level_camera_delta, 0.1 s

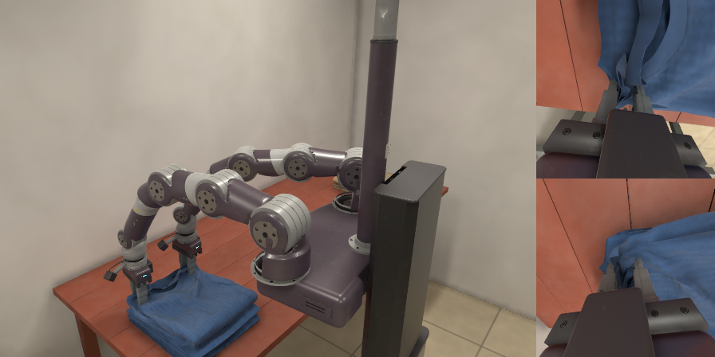R -288 813 1194, -6 100 5, 79 7 -61, 26. L -414 815 1051, -5 100 6, 68 8 -73, 26. Base. Camera 1690, -1 38 93, 100 2 0

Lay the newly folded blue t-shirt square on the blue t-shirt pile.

R489501509504499505499 L489500508504500505499 B500500500
